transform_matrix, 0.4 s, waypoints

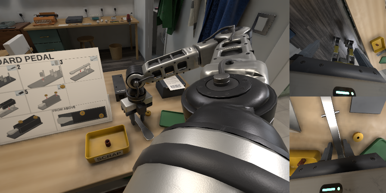R 286 -382 14, 0 0 -100, -49 -87 0, 34. L 367 168 315, 0 0 -100, 0 -100 0, 110. Base. Head -61 40. Camera 81 -74 449, 37 -67 -64, -87 -49 0
right matrix: 0.874 -0.487 0.000 0.286 -0.487 -0.874 0.002 -0.382 -0.001 -0.002 -1.000 0.014; gripper: 0.034
left matrix: 1.000 0.001 0.000 0.367 0.001 -1.000 0.000 0.168 0.000 0.000 -1.000 0.315; gripper: 0.110
base: 0.000 0.000 0.000
head: -1.064 0.697

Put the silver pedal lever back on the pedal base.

right gripper: 0.011
